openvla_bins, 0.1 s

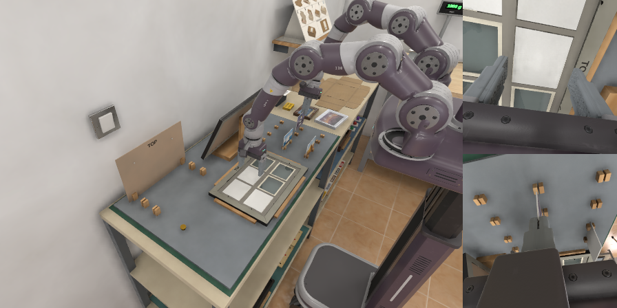R 355 -207 1309, -17 89 41, 82 36 -45, 1. L 77 53 1059, 0 79 62, -81 -36 46, 80. Base. Camera 758, 0 -79 -62

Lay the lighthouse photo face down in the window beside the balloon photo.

129 126 123 128 124 127 1 129 124 126 130 129 129 251 128 128 128
